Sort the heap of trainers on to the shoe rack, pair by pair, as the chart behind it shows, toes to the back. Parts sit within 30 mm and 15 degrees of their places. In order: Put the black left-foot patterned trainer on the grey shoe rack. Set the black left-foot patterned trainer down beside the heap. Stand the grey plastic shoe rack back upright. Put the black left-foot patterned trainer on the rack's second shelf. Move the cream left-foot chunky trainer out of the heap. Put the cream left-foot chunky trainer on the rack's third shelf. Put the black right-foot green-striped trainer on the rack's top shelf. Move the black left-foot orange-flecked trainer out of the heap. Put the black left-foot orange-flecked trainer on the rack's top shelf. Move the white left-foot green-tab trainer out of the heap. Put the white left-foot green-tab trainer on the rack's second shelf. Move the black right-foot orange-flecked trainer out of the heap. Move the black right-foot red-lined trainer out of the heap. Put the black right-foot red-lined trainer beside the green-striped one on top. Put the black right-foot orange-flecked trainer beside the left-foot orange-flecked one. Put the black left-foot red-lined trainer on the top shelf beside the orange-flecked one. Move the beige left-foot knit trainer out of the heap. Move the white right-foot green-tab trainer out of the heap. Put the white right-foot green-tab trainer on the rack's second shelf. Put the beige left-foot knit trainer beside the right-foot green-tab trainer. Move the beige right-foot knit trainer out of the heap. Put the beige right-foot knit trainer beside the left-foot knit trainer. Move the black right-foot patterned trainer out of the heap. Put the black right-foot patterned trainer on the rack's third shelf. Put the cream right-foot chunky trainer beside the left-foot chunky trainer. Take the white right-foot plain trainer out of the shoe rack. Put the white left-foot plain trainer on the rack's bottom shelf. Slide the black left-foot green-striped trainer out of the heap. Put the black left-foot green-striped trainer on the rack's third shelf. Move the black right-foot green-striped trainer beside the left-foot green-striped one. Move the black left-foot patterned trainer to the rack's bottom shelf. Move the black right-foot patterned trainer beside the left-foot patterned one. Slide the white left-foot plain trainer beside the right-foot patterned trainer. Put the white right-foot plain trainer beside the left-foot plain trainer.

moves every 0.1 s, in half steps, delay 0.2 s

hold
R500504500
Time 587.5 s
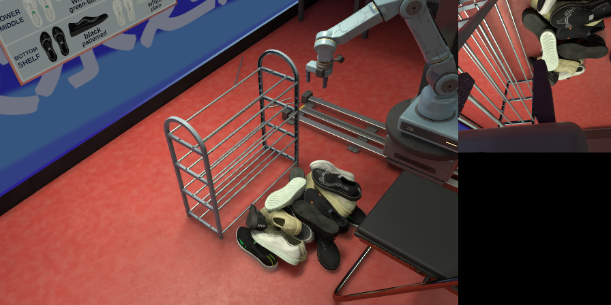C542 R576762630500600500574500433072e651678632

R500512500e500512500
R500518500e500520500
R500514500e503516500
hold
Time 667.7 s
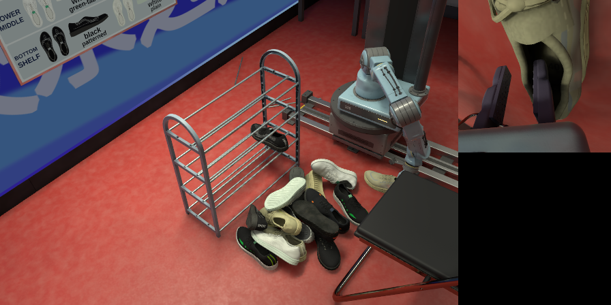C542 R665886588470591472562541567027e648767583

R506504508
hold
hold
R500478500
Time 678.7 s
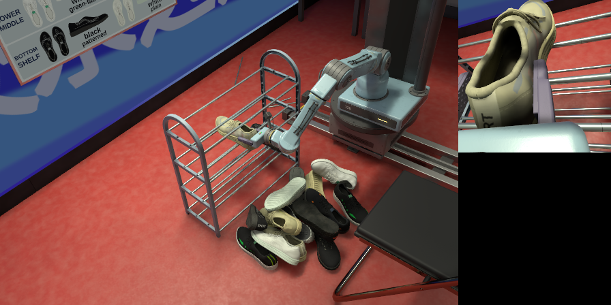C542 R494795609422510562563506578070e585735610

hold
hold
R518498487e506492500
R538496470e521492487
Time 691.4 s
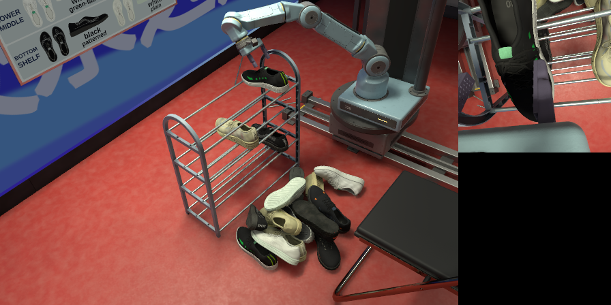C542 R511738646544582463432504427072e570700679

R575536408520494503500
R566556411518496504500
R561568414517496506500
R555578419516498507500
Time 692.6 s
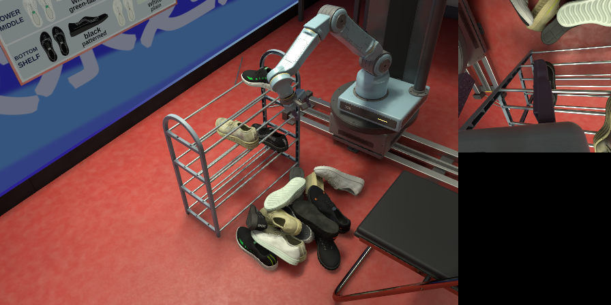C542 R547781594534594494433520428072e584698644

R530608439504504510500
R530608442504504510500
R530610442503504511500
R528610443503504511500
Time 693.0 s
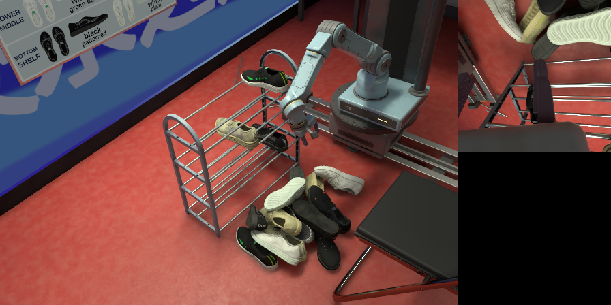C542 R554805580527596498430518431072e583709630

R528610443500504511500
R530612445500504511500
R528610446500506511500
R531610446500506511500e518584442
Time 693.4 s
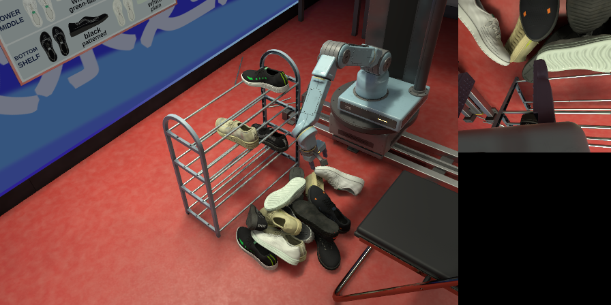C542 R560826569520598498427514433072e584721619

R531608449497506511500
R530596456497506511500
R524574467497504508500
R514546480497502506500
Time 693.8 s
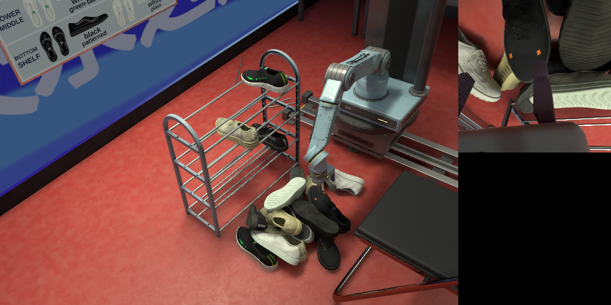C542 R567853556511599497423507436072e590743603

hold
R501502499
hold
hold
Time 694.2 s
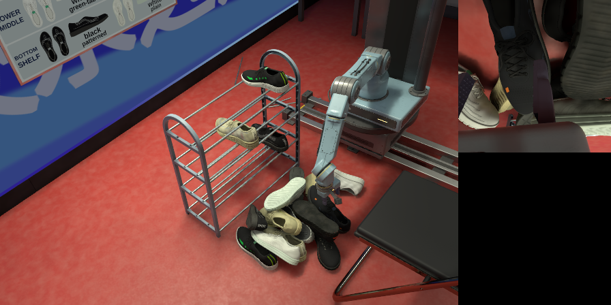C542 R570861553508600496422503438072e592748600

R500520497501500501500
R500544494503500500500
R504558496
R503554497
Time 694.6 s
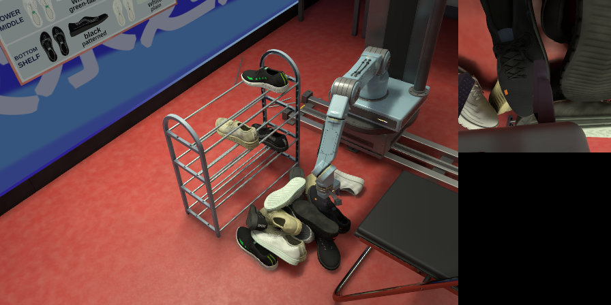C542 R570866552508600497422504438072e592752599

R504548499
R503538500
R506536500
R506536500500498500493
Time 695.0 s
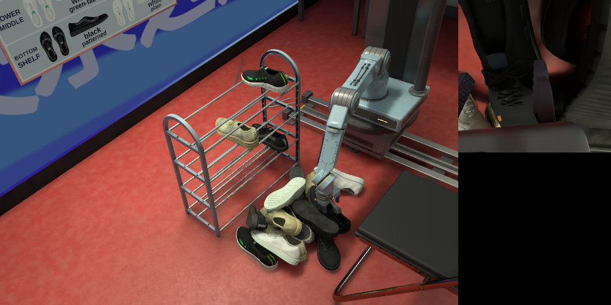C542 R570875552508600497422504438072e592761598

R504520501
R506506506500500500482
R509504508
R507504507
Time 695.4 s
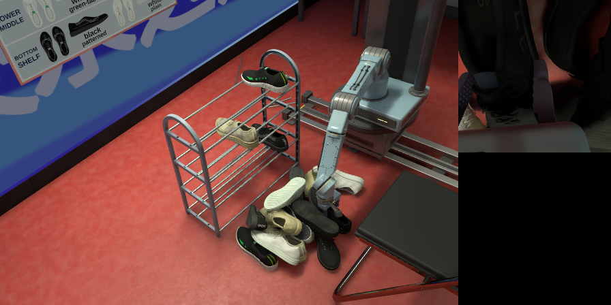C542 R571880552508600497422504437067e592765597

R504504504500500500490
R503504503500500500490
R503502503500500500490
R506486506500500500490
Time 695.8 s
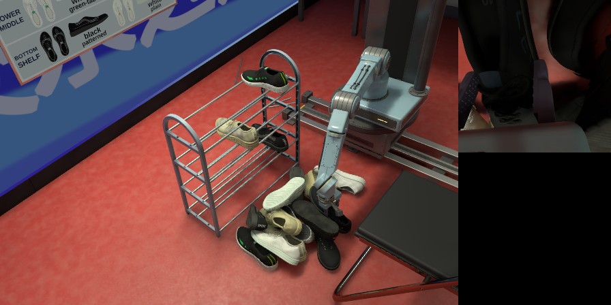C542 R572880553508600497422504438061e593764597

R511466508500500500490
R513446510
R516438513
R514440514
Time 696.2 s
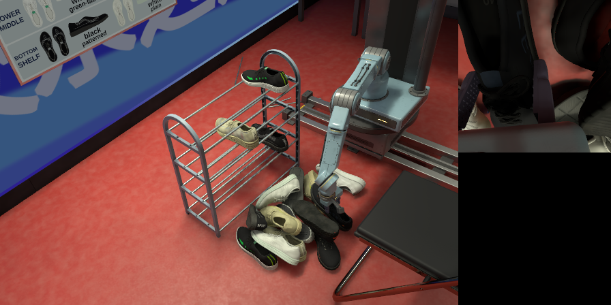C542 R574874554508600497422504437060e594756598

R513452513
R507472507
hold
hold
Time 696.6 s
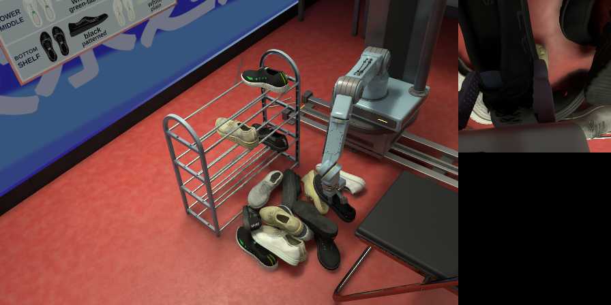C542 R577864557508600497422504437060e595747599

hold
hold
hold
hold
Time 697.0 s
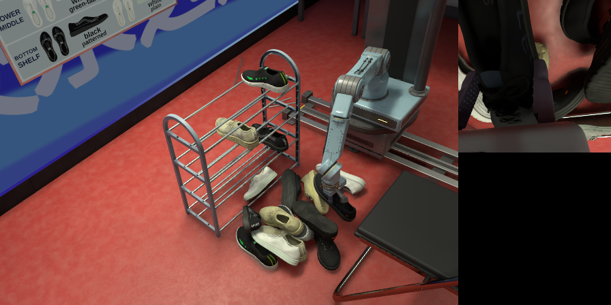C542 R577864557508600497422504437060e595746599

hold
hold
hold
R518504499500490494500e486502509
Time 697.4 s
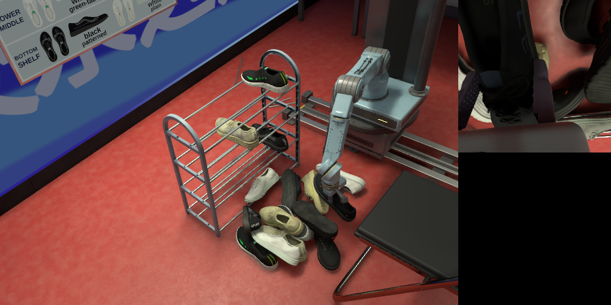C542 R577864557508600497422504437060e595746599

R540508497497476489500e480508509
R565514497494462483500
R583518496490452479500
R591522497490448476500
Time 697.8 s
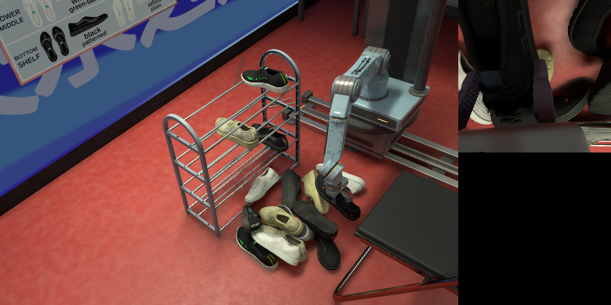C542 R585866556515599497434508425060e592747600

R593522497491446475500
R593522497491446475500
R595522498490444476500
R592522498490446476500
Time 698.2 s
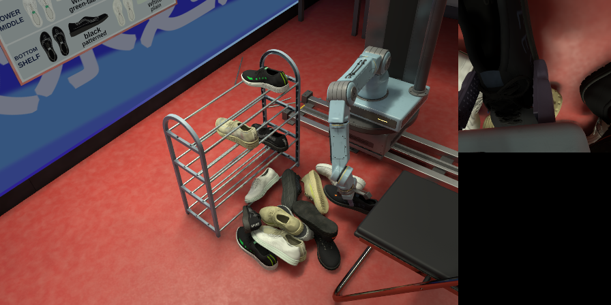C542 R605871555534594500471510405060e589755601

R586526498490450476500
R557542500494466483500
R528558500497482492500
R511554500
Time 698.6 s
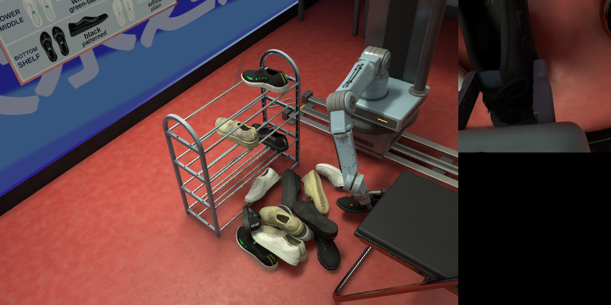C542 R622878555547588508506505400060e590767599

R503542500
R499532501
R499530501501500501512
R500518500
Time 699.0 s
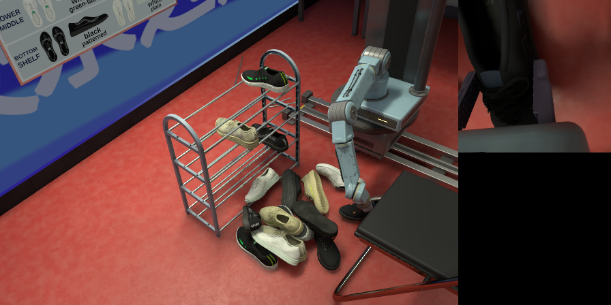C542 R623888555548587508509504401060e591777598

hold
hold
hold
R500500497
R500500494
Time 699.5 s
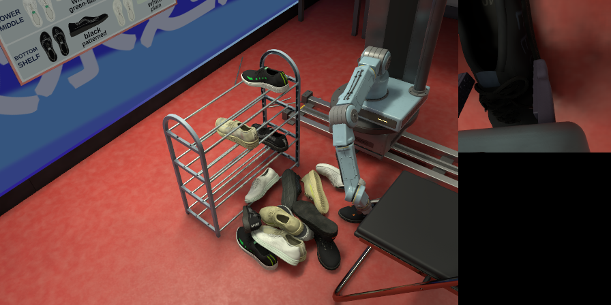C542 R623890555547588509509505401072e592779598

hold
R500500497
hold
hold
R489478497e486482509
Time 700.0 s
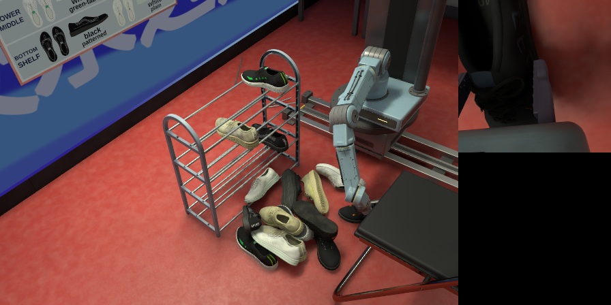C542 R623890554547588509509505401072e593780598

R476456496
R465436493
R466430497501496499500
R483440517510478499500
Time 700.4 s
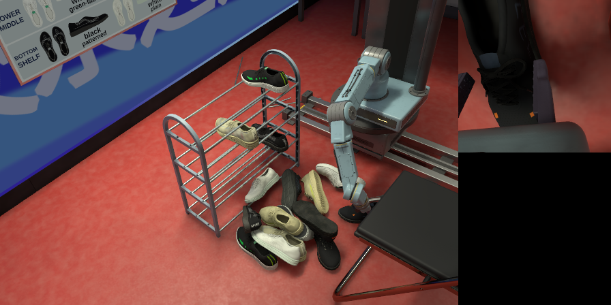C542 R619882553547588509509505401072e589773599

R507462538520460500500
R526478545525448503500
R531484545527444501500
R534488542528444500500
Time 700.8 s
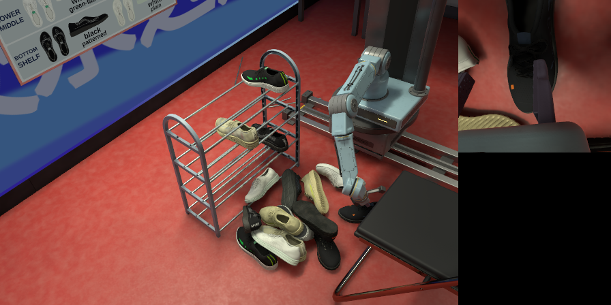C542 R619872559542586530534516407072e594766596

R534488542530444501500
R534488540528442503500
R533488535527442501500
R533490532528444500500
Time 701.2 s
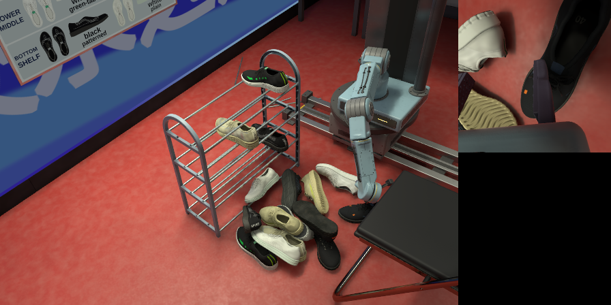C542 R626869568522576561567533434072e610768589

R530490530530444501500
R530492527528444503500
R530492524527444501500e581522487
R527494521527444501500e581520493
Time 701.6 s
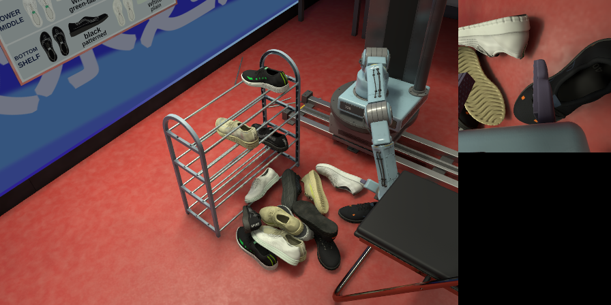C542 R633867575492562578586544475072e628771584

R524494518527444501500
R524498516530444501500
R524498513530446501500
R524500510527446501500
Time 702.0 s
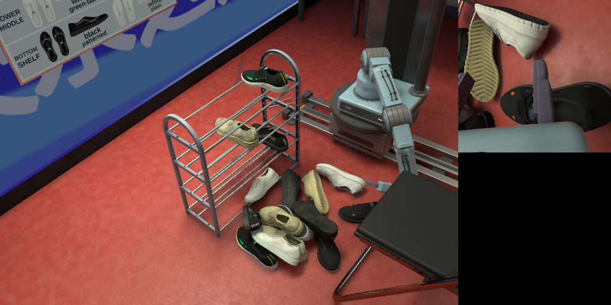C542 R638866579458545579587544521072e647776583

R521502507527444501500
R521506504527444501500
R520508503527446501500
R518510499527444501500
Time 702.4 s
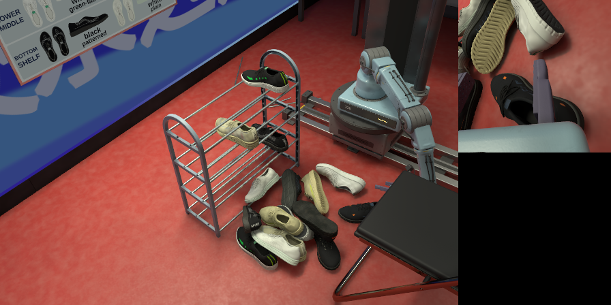C542 R643866580428530563569536563072e665780585

R518514496527444501500
R517518494527446501500
R514522491527446501500
R513526487525446500500e544520521
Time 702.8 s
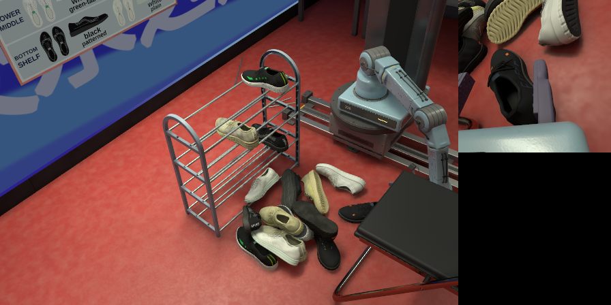C542 R647869580409520537541523588072e677783589

R511530483525448500500
R506532483520458500500
R501528484514470500500
R500516489508484500500
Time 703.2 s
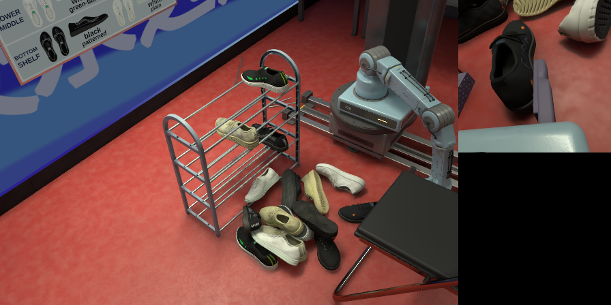C542 R649876576401516500501503600072e689789595

hold
R500502500
hold
hold
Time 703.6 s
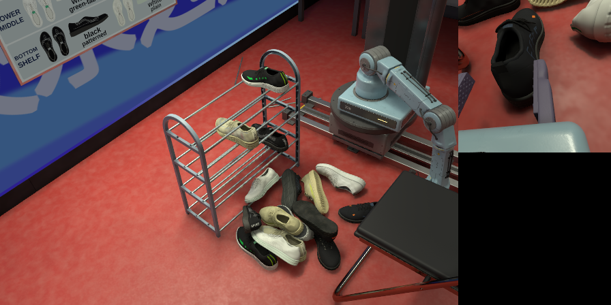C542 R649878575401516494493500600072e690791596

hold
R483514500
R466528500
R456534499
R455532497
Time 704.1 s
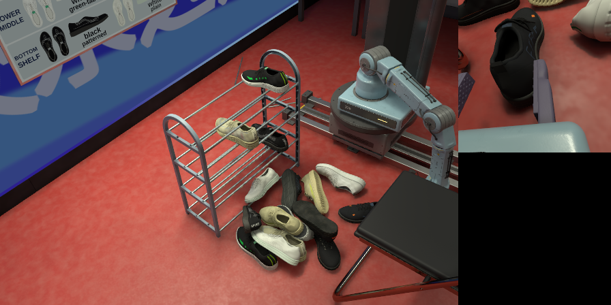C542 R647880575401516494494500600072e688794596

R460528497
R467524499
R472520497
R473518499500502500493
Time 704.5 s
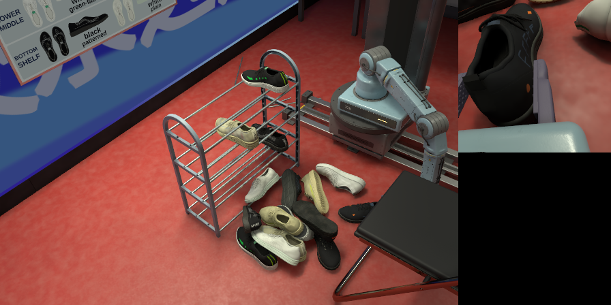C542 R639886575401516494494499600072e684798595

R484512496
R490506493500500500481
R496502493
R496502493500500500490
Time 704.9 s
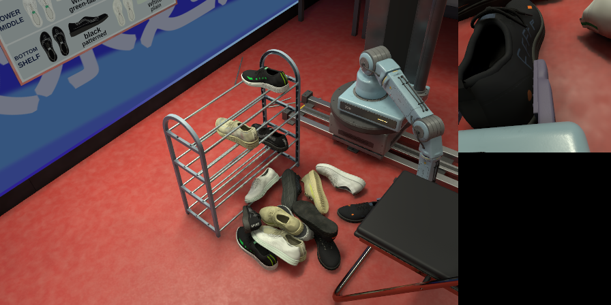C542 R634889574401516494494500600068e681802595

R496502496500502500490
R497498497500500500490
R497482500501500501490
R500462500500500503490e500464489
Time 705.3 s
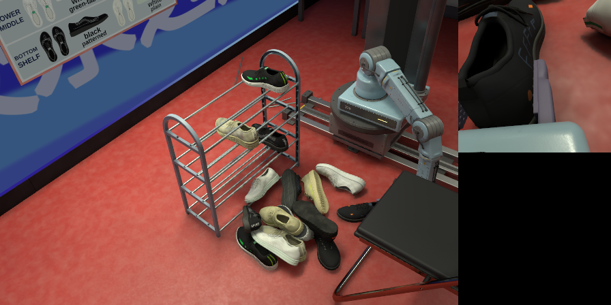C542 R634889573401516494494500600062e680802595

R504442499499500504500
R506434500
R506438500500500506500
R504448501
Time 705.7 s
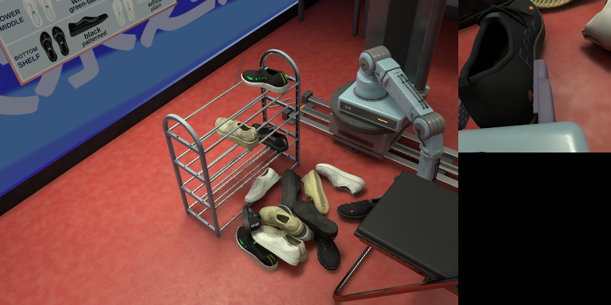C542 R634881573401515494494500600060e681791592

R503470500499502504500
hold
hold
hold
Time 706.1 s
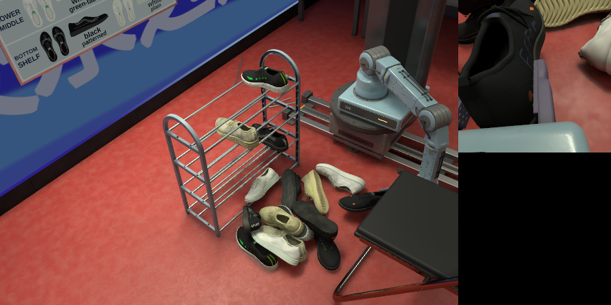C542 R635872573401513495495500600060e683785591

R489478494
R476452487
R459424479e473430482
R445408476500502503500
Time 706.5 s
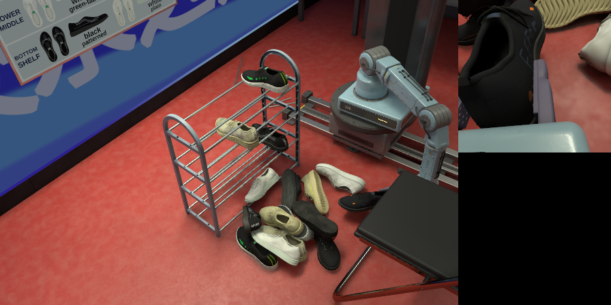C542 R634870572401513494494500600060e682784591

R435398477499504501500
R432396480500504500500
R428394482
R429398483499504501500e451406502
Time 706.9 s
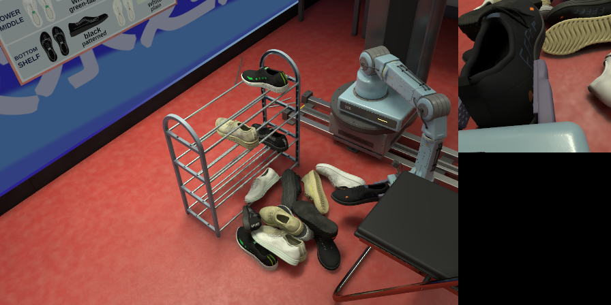C542 R621849567401513496496500600060e673760587

R425398485499504501500
R424398486501504501500
R424400489501504501500
R422400490500504500500
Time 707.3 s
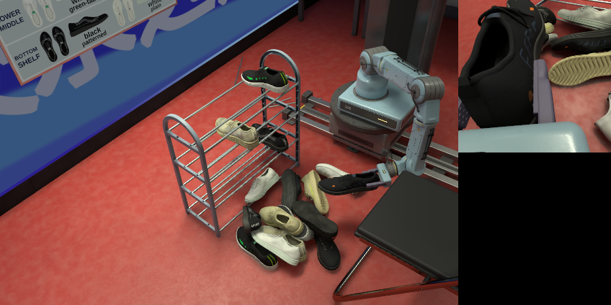C542 R605827564401514498498500600060e662740589

R421402492500504500500
R418404495500506500500
R417408496500506500500
R414406496499506501500e446438534
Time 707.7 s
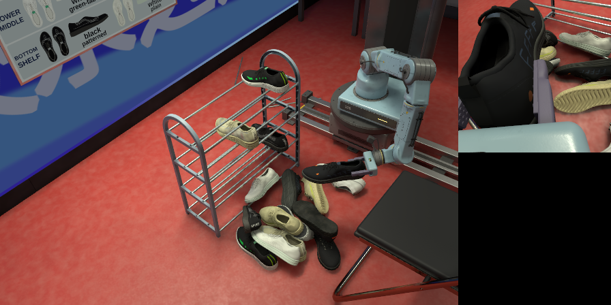C542 R588806562401515501501499600060e652723594

R414408499499506501500
R411410502500506500500
R409412503501506499500
R407414506500506500500
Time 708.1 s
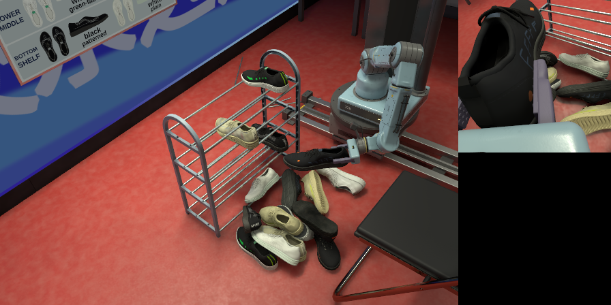C542 R571788561401515506506499600060e643713600

R405416507499506499500
R404420511499506499500
R401422514500508500500
R401426514500508500500
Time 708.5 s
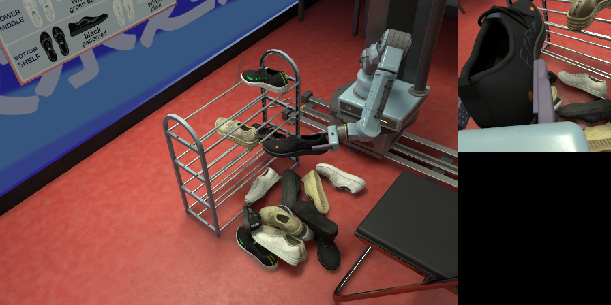C542 R548767563402518511511498599060e631703609

R398428517500508500500
R395430520500508500500
R394436521501508499500
R393440523501510499500
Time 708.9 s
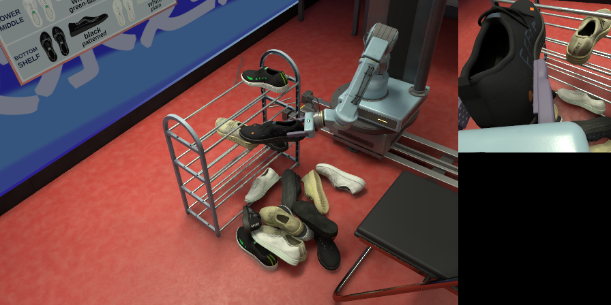C542 R526752567403519518518498598060e619702613

R390446526500510500500
R386450527500510500500
R387456529501508499500
R393466528501508499500
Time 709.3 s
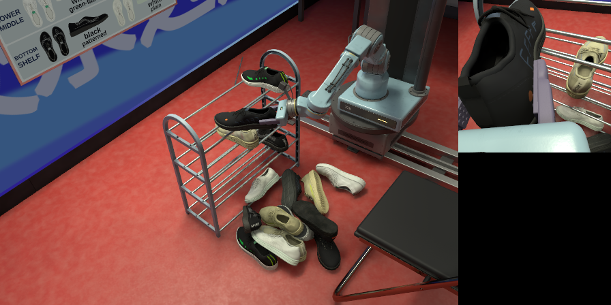C542 R503739572405521525525497597060e604707615

R412482526500506500500
R438496520500504500500
R467500510
hold
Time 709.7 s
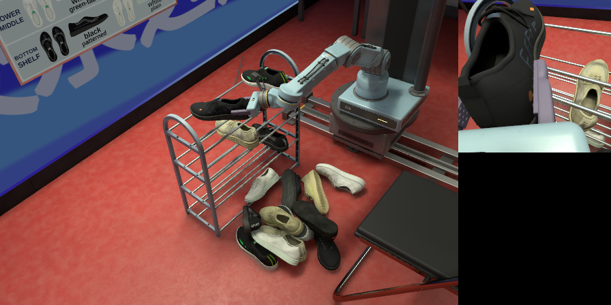C542 R482733579408523530530496595060e589717617

R501498499
hold
hold
hold
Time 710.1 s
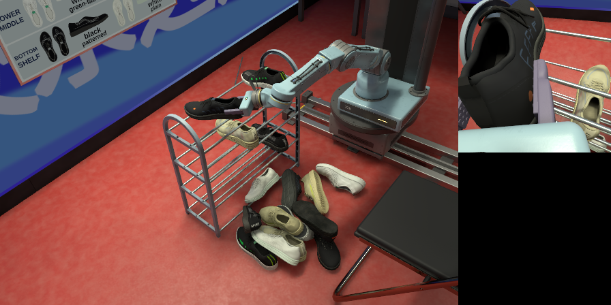C542 R479733579408523531531495595060e588718617

R486508506500500503500
R472520511
R458538517
R452548514
